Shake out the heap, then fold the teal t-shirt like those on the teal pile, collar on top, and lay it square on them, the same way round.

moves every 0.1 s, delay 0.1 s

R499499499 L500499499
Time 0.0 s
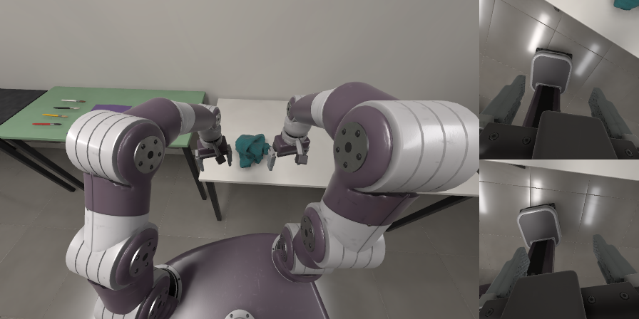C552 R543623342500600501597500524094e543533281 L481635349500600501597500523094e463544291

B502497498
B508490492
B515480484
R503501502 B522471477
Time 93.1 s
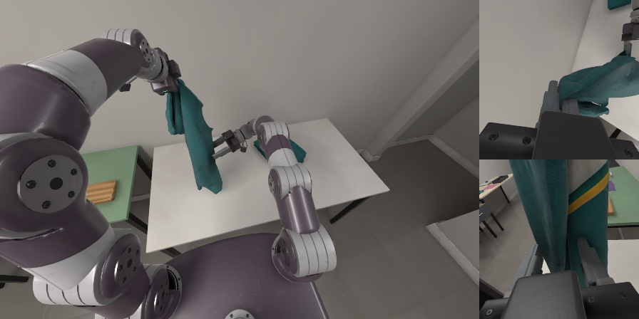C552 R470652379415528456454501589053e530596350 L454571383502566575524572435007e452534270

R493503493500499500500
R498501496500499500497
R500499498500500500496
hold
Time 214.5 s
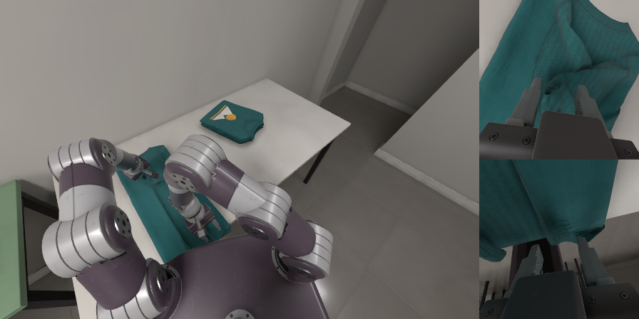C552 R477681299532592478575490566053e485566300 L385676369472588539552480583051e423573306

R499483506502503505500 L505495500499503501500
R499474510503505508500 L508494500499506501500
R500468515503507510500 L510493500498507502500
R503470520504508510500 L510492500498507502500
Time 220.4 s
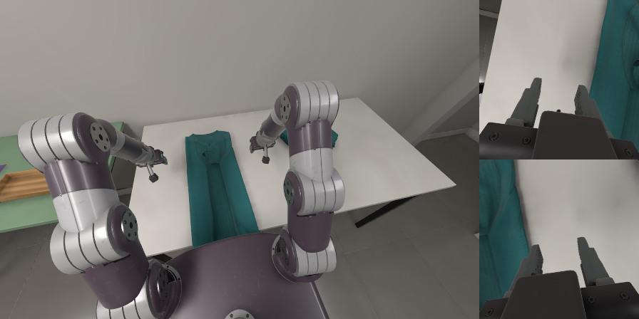C552 R525656390490590541597500524053e537550323 L412657369488588545597500525051e434553300

R501506499e500507501 L500505499e500507501
R501514499e500516501 L500514499e500516501
R500522499e500522501 L500522499e500523501
R500525499e500525502 L500525499e499525502
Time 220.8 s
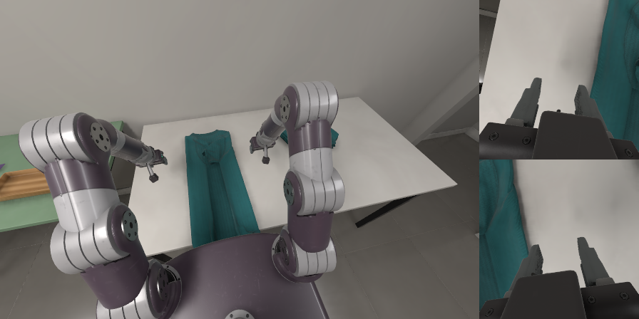C552 R525657390490590541597500524053e537551323 L412657369488588545597500525051e434553301

R500525499e500525502 L500525499e499525502
R501520499e500523500 L500521498e500523500
R501513499e500517498 L500514498e501517498
hold
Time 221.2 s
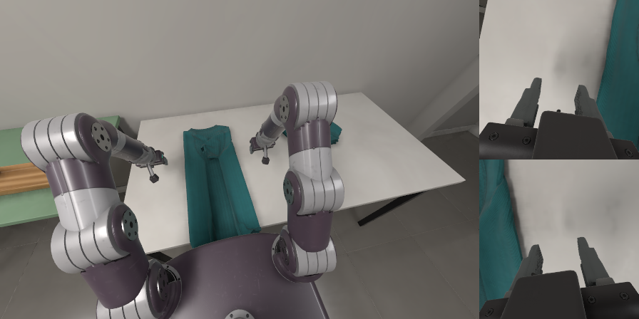C552 R525658390490591541597500524053e537551323 L412658369488588545597500525051e434553301

hold
R500499499
hold
hold
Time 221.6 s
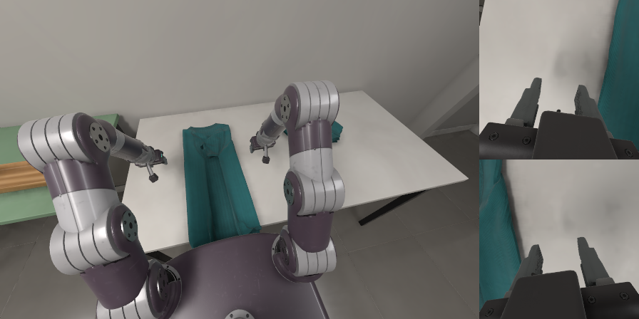C552 R525656390490590541597500524053e537550323 L412657369488588545597500525051e434553300

B501500500
B507501501
B514502501
B514501501
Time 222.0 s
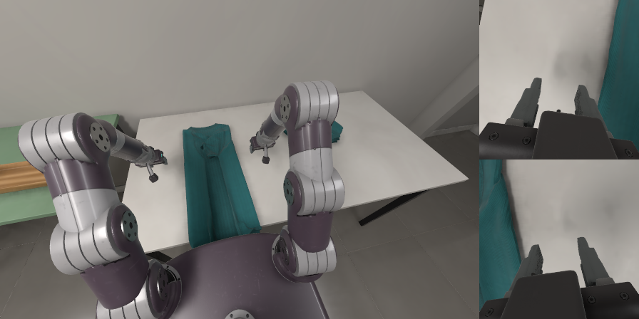C552 R525656390490590542597500524053e536550324 L412657369488588546597500525051e433553301

hold
hold
hold
hold
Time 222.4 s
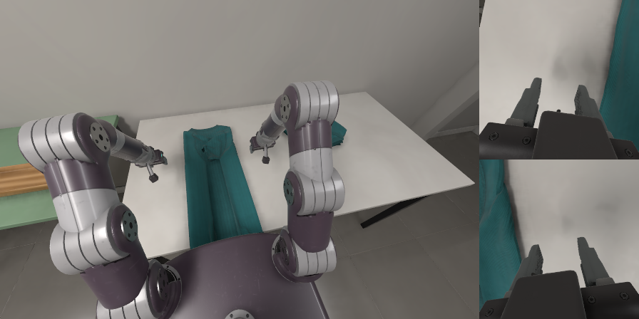C552 R526657389490591541597500524053e537550321 L412657368488588545597500525051e434553299

hold
hold
hold
L501498498
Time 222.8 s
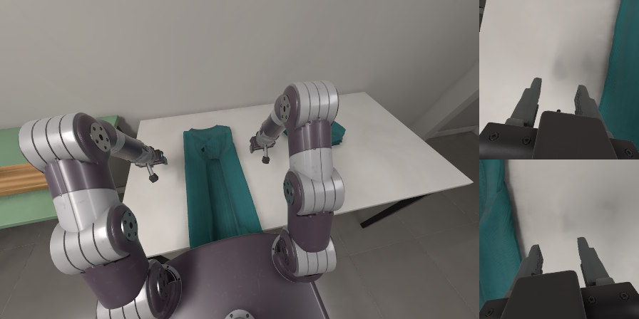C552 R525657390490591541597500524053e537550323 L412657369488588545597500525051e434553300

hold
hold
R496499506501500500500 L501499506
R491498513 L503498514501500500500
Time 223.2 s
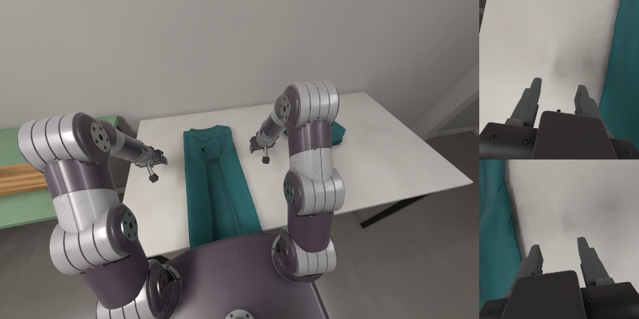C552 R525657390490590541597500524053e537550323 L412657369488588545597500525051e434553300

R486498520502500501500 L505497523502501500500
R483497526503500501500 L507496530502501501500
R481496529504499501500 L507496533502501501500
R480497530504499501500 L508496534503501501500
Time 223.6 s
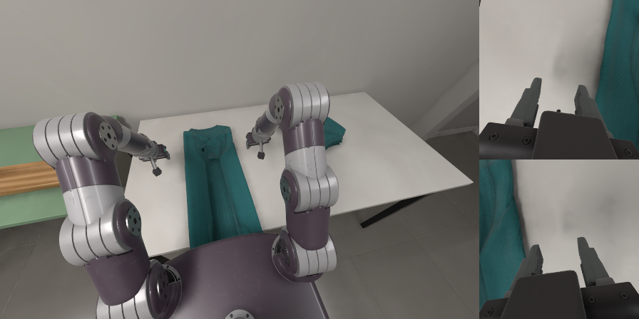C552 R520656398489589544597500524053e534553326 L414656378488588547597500524051e435555305

R479497530504500501500 L507497534
R479498529504500501500 L507498534503501500503
R479498530505499502500 L507498534503501500500
R480498530505499502500 L507498534503501501500
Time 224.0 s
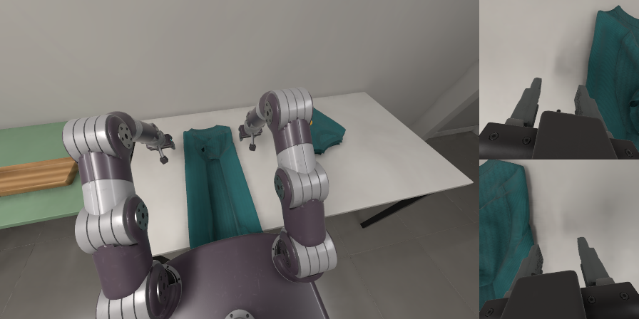C552 R511655410488587548597500525053e530560332 L417655392488586549597500523054e436562311

R480499529505499502500 L507499535504502501500
R479500529506499502500 L507500535506502501500
R479501529506498502500 L507502535506502501500
R479503529506498502500 L507503535506502501500
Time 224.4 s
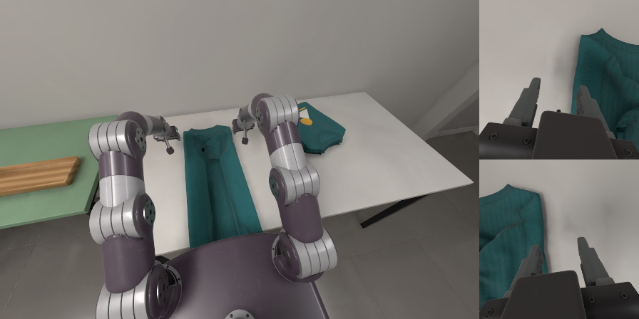C552 R503656423485583553597500526053e526568337 L420655407488583554598500521054e438571318

R479505528507498502500 L507506535507502501500
R480507527507498502500 L506507534507502501500
R481510527507498502500 L505510533507502501500
R483513526507498502500 L504513532508503501500
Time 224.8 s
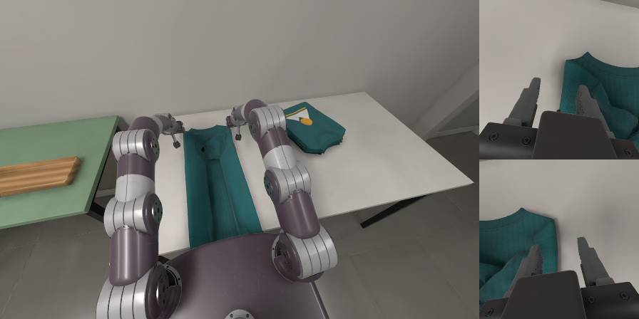C552 R494658435482578559596500529053e522579342 L422658422489579561598500518054e439584324

R486519523508498502500 L503519527508502501500
R490523518507499502500 L502524520508501501500
R495522511506500502500 L501522512506501501500
R498517505 L500517506504500501500
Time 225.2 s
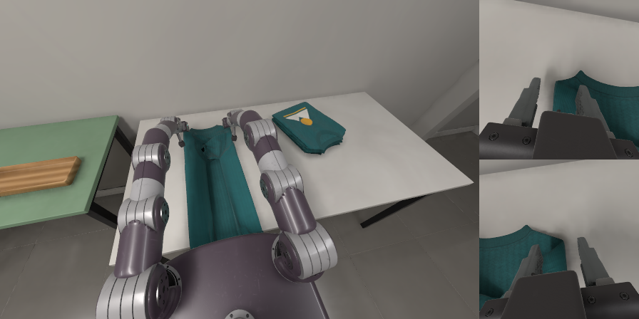C552 R488666445479572566595500531053e519595347 L423666434489572568599500516054e440602329

R500509501502500501500 L500508501
hold
hold
R500498499 L500500498
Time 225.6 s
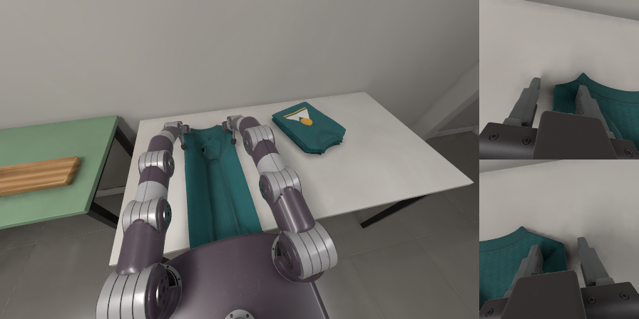C552 R487671447478570568595500531053e519600348 L423671436488570571599500516054e440609329

hold
R500499499
hold
hold
L501498497
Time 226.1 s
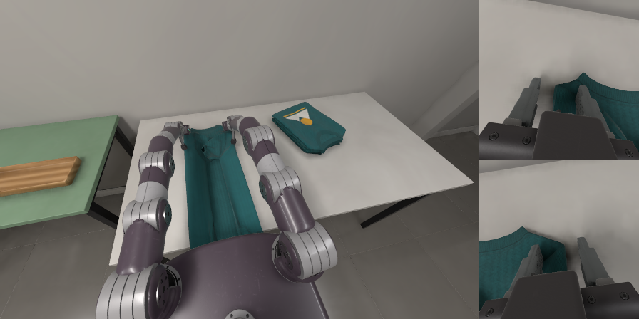C552 R487671447478570568595500531053e519600348 L423671436488570571599500516054e440610329

R501498498
hold
hold
R500499499 L500498498
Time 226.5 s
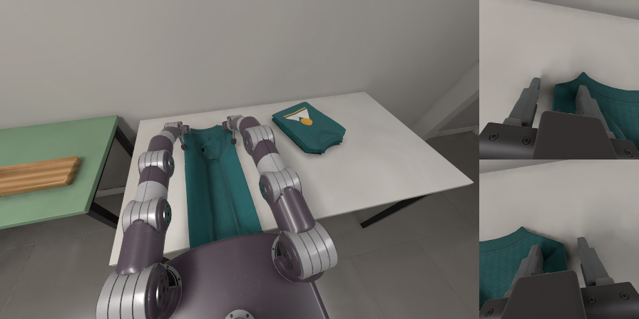C552 R487671447478570568595500531053e519600348 L423671436488570571599500516054e440609329

hold
R500500499501499500500 L501499497501501500500
R500501498 L502501497502502500500
R501502498 L502502497502502500500
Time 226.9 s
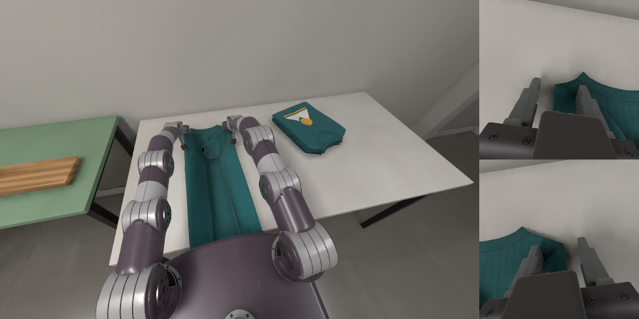C552 R487671447477569568595500531053e519600348 L424671436489569571599500515054e440608329

R500503499 L501503496
L500502497
hold
L500501498500500500500
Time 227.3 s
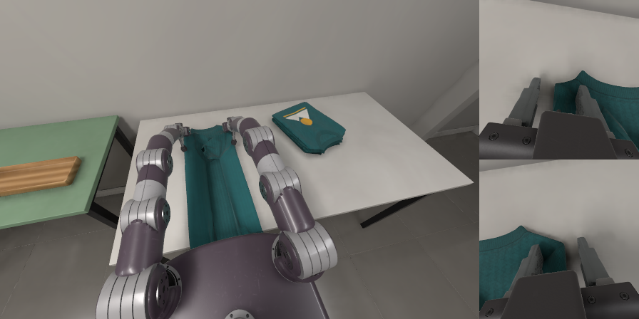C552 R487672447477569569595500532052e519601348 L424672436490568573599500514054e439607329

R501500498500499499500
hold
hold
hold
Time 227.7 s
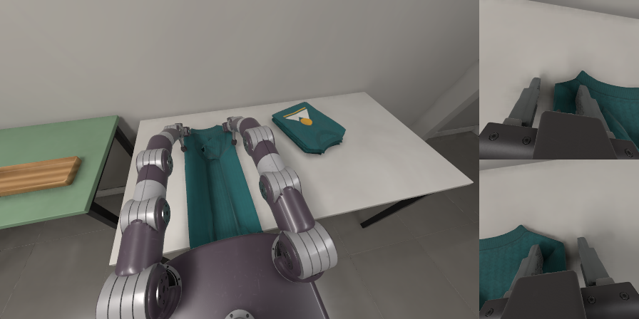C552 R487672447477569568595499532053e519601348 L424672436490568573599500514054e439607329

R500501499
hold
R500501499 L500502499
hold
R499501499500500500491 L501502499500500500490
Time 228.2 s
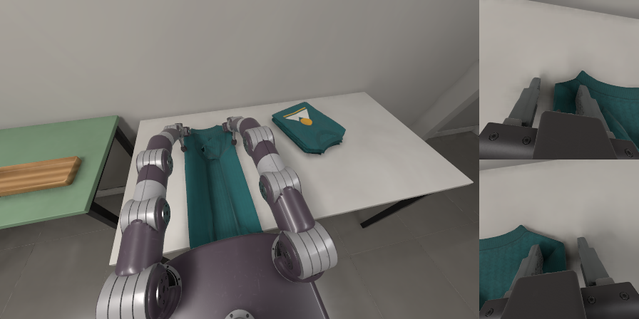C552 R487672448477569569595500532052e519601348 L424672436490568573599500514054e439607330

R497501499 L503502499
R496501498500500500484 L505502499499500500487
R496501497 L506502499
R496501497500500500492 L506502499499500501491
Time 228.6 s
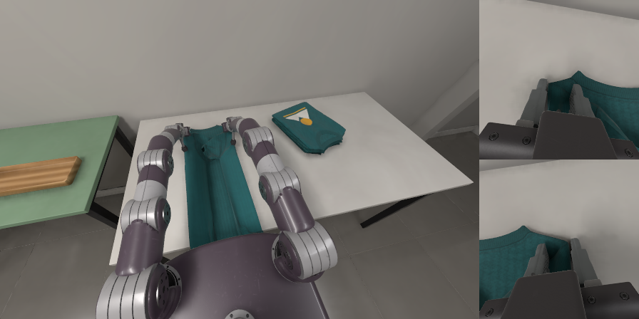C552 R486672448477569569595500532035e519602348 L425672436490567573599499514035e440608330

R495501497 L506502498
R495501497499500499490 L505502498500500500490
R495502497 L505502499
R495502497500500500492 L505503500499500500492
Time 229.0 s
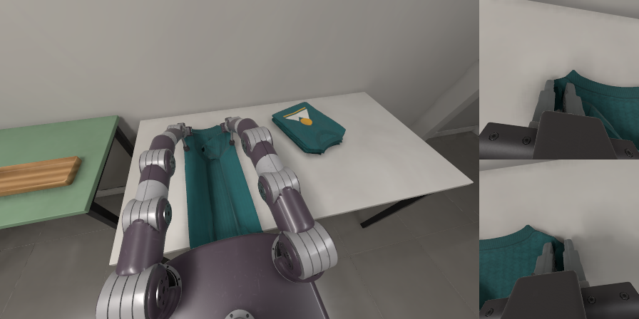C552 R484672447477569569595500532016e517602348 L427672436490567573599500514016e441607330

R495502497 L506503500
R496502498499500500495 L505503499
R497502498 L504503498500500500495
R498502498 L503503498
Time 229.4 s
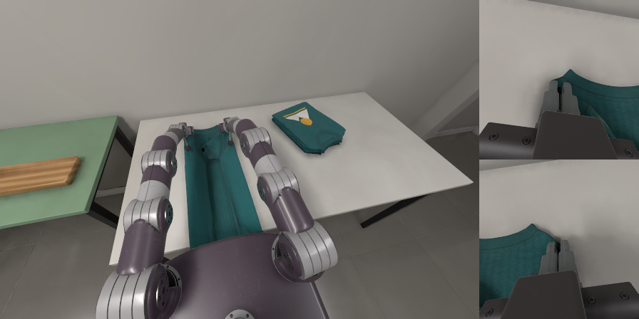C552 R482672447477569569595500532006e516602348 L429672437490568573599500514008e442609330

L502503499499500500500
R499503499500500500500
hold
hold
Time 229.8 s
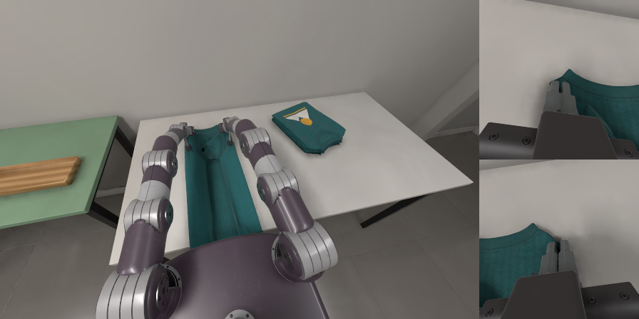C552 R482672447477569569595500532006e516602348 L429672437490567573599500514003e442609330

hold
R500501498 L501501498
R501499498 L500500497
R501499498 L500499497
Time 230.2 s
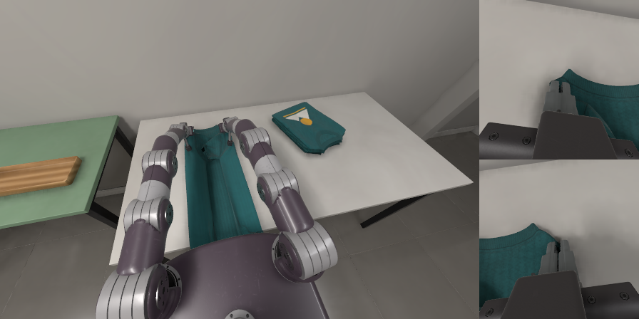C552 R482672446477569569595500532006e516602348 L429672437490568573599500514003e442608330

hold
hold
hold
hold
B495500500
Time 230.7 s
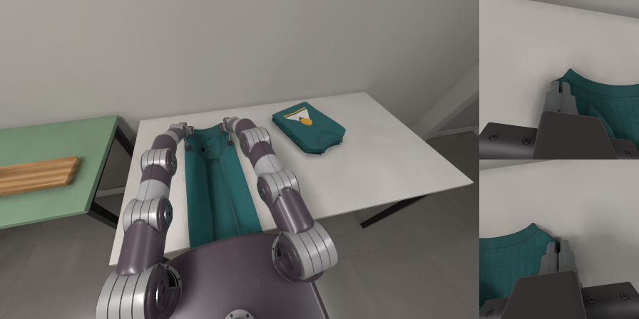C552 R482672446477569568595500532006e516601347 L429672436490568573599500514003e442607330

B485500500
B477500500
B480500500
hold
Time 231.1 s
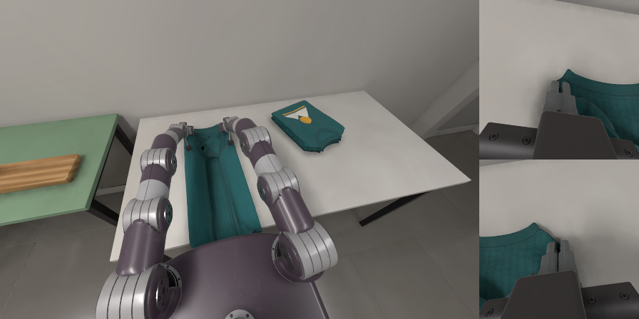C552 R482672445477569568595500532006e517601346 L429672436490568573599500514003e443606329

hold
hold
hold
hold
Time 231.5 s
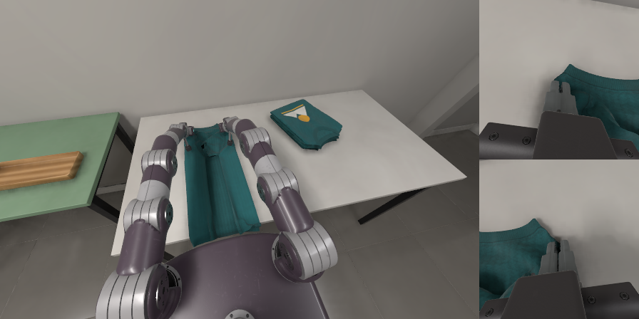C552 R482672446477569568595500532006e516602347 L429672437490568573599500514003e442608329

hold
hold
R501492498501500500500 L501492497501500500500
R501483497502500501500 L501484495502501500500
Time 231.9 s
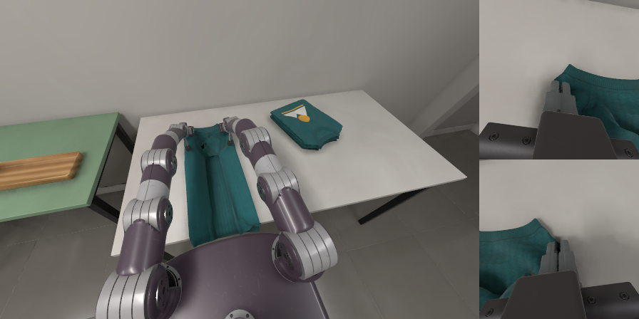C552 R482672446477569568595500532006e516601347 L429672437490568573599500514003e442607330

R502473495504500502500 L502474491503502501500
R503468492505499502500 L503468487504502501500
R504466488506499502500 L505467484505502501500
R504468484505499502500 L504469481505501501500
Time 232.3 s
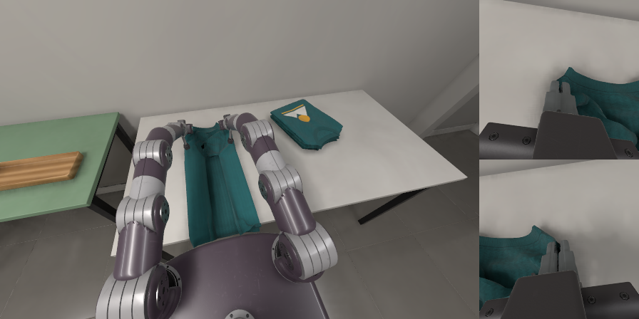C552 R483663444475565572594500533006e517591345 L430663433491564576599500512003e442594327

R504472480505500502500 L505472478505500500500
R505474477505500502500 L506474476505501500500
R506476475505500501500 L506476475505501501500
R506478473504499501500 L506477475505501501500
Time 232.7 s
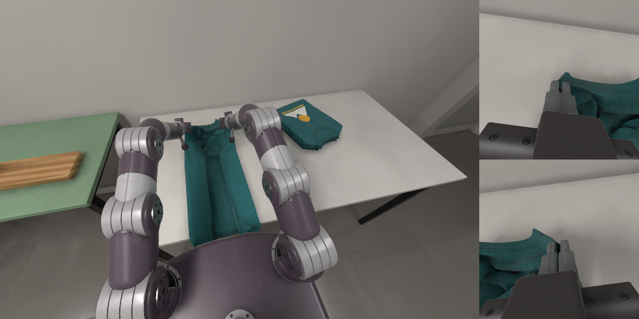C552 R485651436473558577594500533006e519575339 L432651425491558581599500511003e443577321

R506478473504499502500 L507478475505500500500
R506478474505500502500 L507478475504500500500
R506477474505500502500 L506477475505501501500
R506476475505499502500e507482477 L506476475505501501500e501488491
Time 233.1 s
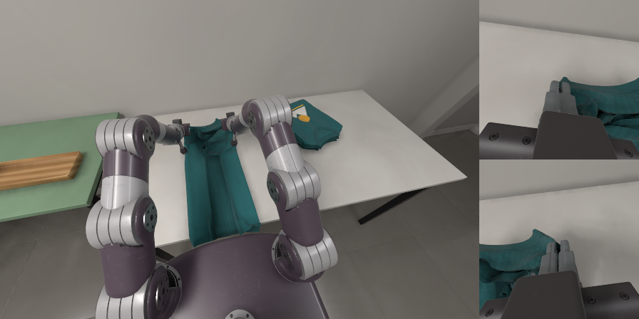C552 R487642425471552580594500534006e521563332 L435642414491552585599500510003e445565314

R505475475505499502500 L506475475506501500500
R505475475506499502500 L506474475506501500500
R505474475506499502500 L506474475507501501500
R505475475506499502500 L506475476507501501500
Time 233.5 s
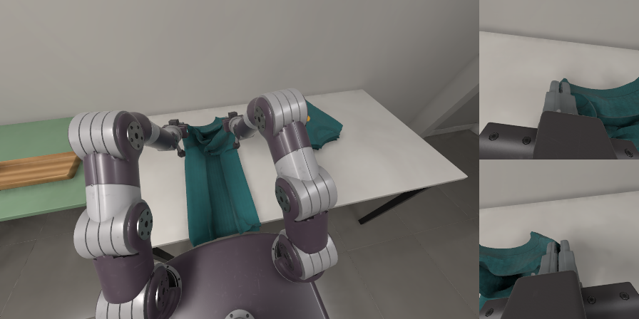C552 R490631415469544584594500535006e525554322 L437631404492545589600500509003e446554305

R506475476506500502500 L506475476506501501500
R506475476506500502500 L507475476506501500500
R505475475506499502500 L507476475507501500500
R505476474506499503500 L507476474507501501500
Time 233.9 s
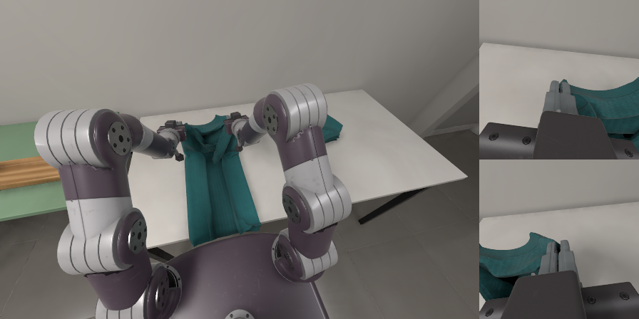C552 R493620405467536587594500535006e528547312 L440621394493536593600500508003e448546296

R506476474507499503500 L506476474508501501500
R506476474508499503500 L506476475509501500500
R506477474509499503500 L507476475509501500500
R506476473509499504500 L507476474509501501500
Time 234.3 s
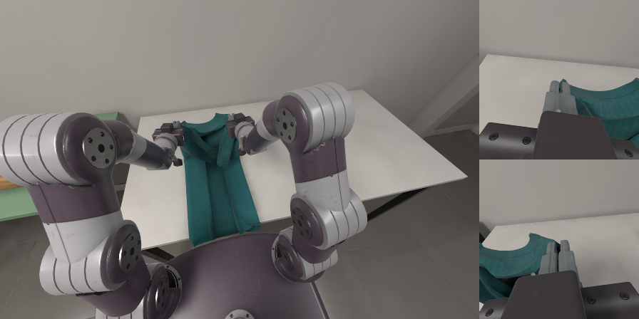C552 R495611394465526590593500536006e531541302 L442611383494525597600500506003e449541286

R506477473509499504500 L507477473510501501500
R506478473509499503500 L506478473510501501500
R504482478507499503500 L505482478508501500500
R503487484505499502500 L504487485506501500500
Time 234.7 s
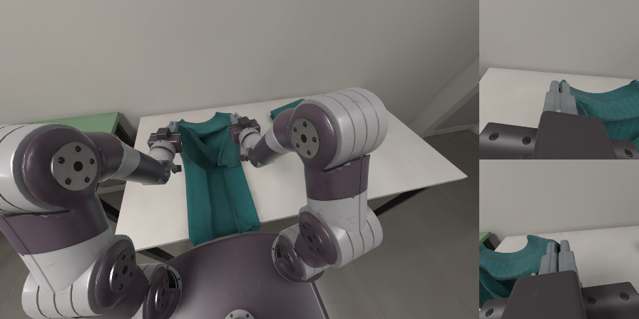C552 R498602383463512592593500537006e535538293 L445602371495512599600500505003e450537276

R501493492 L503493493
L501497498
R500499500501500501500
hold
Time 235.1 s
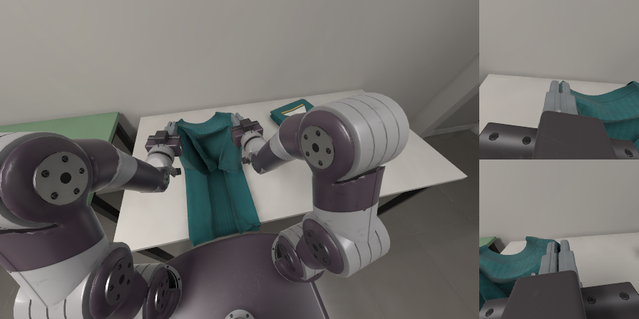C552 R499598379462508592592500538006e536537289 L446598367496507600600500504003e450536273

R500499499500500500500
hold
hold
hold
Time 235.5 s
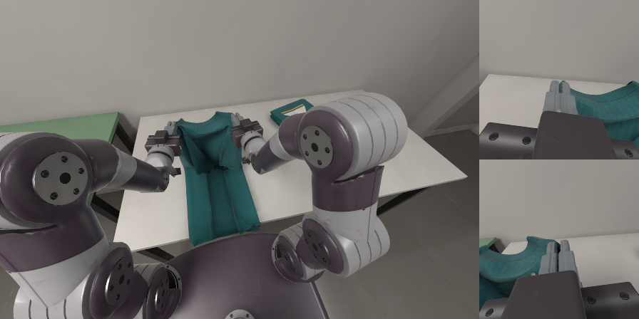C552 R499598379462507592592500538006e536537289 L446598368496507600600500504003e450536273

hold
hold
R500500500 L500500500
hold
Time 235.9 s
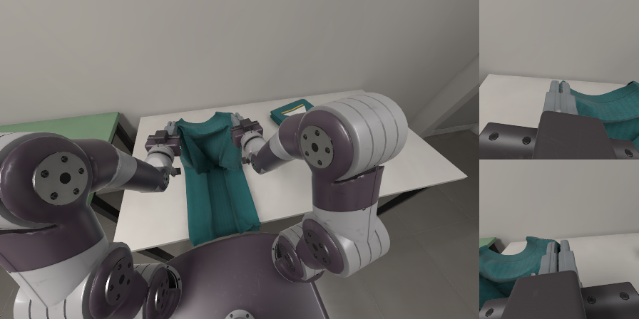C552 R499598379462507592592500538006e536537289 L446598368496507600600500504003e450536273

hold
hold
hold
hold
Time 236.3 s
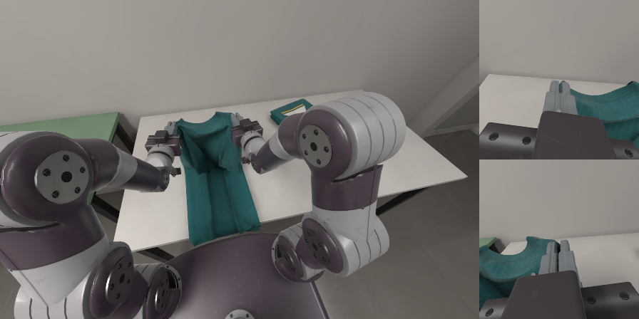C552 R499599379462507592592500538006e536537290 L446599368496507600600500504003e450536273

hold
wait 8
L500499500
R500499500 L500499501 B499500500
R500499502 L500499501 B498500500
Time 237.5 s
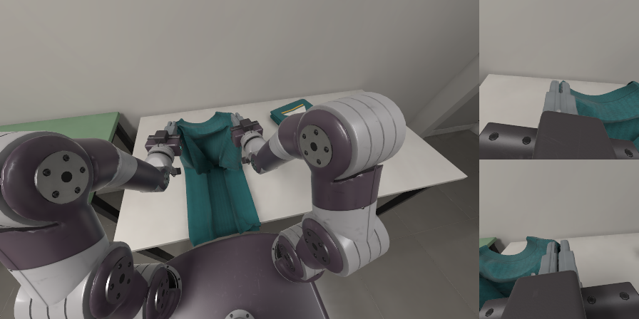C552 R499598379462507592592500538006e536537290 L446599368496507600600500504003e450536274

R500499502 L500499501 B497500500
R499498502 L499499502 B496500500
R499498503 L499499504 B495500500
R499499504 L499499504 B495500500
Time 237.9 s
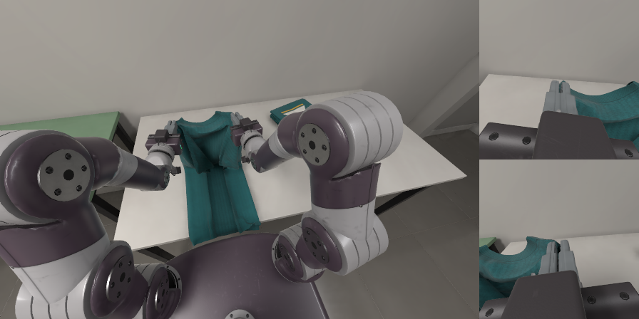C552 R499598380462507592592500538006e536538291 L446599369496507600600500504003e450537274

R499499505 L499499505 B494500500
R498499506 L499499506 B493500500
R498499506 L499498506 B492500500
R499499506 L499498506 B492500499
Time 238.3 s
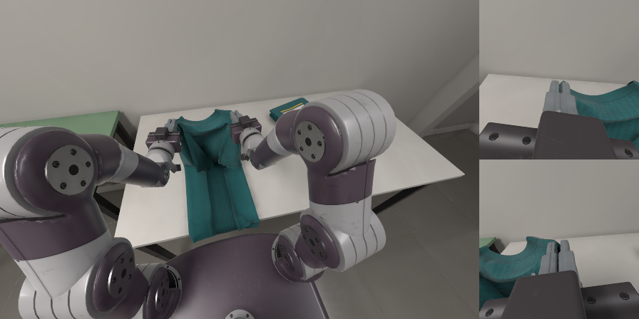C552 R498598383462507592592500538006e535538292 L445599372496507600600500504003e450537276

R499499508 L498499508 B491500499
R498499509 L498499509 B490500500
R497499509 L497499509 B489500500
R497499509 L497499509 B489500500
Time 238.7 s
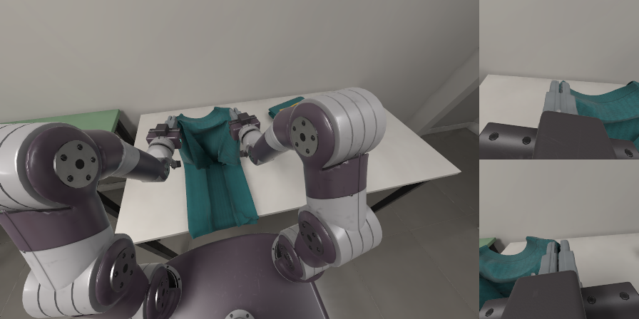C552 R497598386462507592592500538006e534539295 L444599376496507600600500504003e449538278

R498499510 L497499510 B488500500
R498499511 L497499511 B487500500
R498499512 L498499512 B487500499
R497498512 L498498512 B487500499
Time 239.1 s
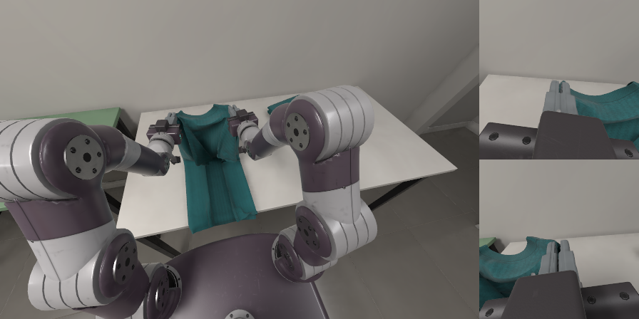C552 R496599391462507592592500538006e533540298 L443599380496507600600500504003e449539282

R497499512 L497499512 B486500500
R497499513 L496500513 B485500500
R497499513 L497499513 B484500500
R497499513 L497498513 B484500500
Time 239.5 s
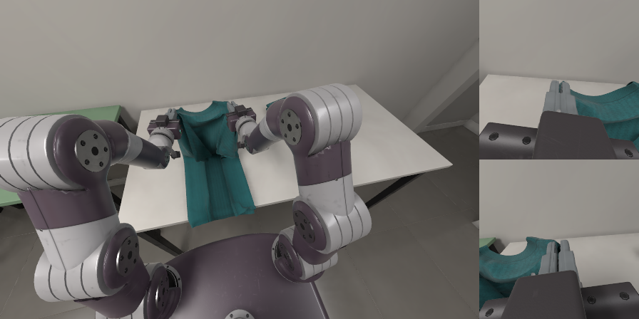C552 R495598397462507592592500538006e532541302 L442599386496507600600500504003e448541285

R496499514 L496499514 B484500500
R496498515 L496499515 B484500499
R496499516 L496499516 B483500499
R497499515 L497499515 B483500500
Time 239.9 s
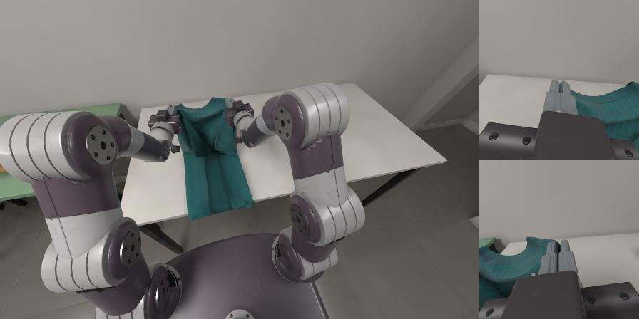C552 R493598404462507592592500538006e531543307 L440599393496507600600500504003e447543290

R497499515 L497499515 B483500500
R496499516 L496499516 B483500499
R496499516 L496499516 B482500499
R497498516 L496499516 B482500500
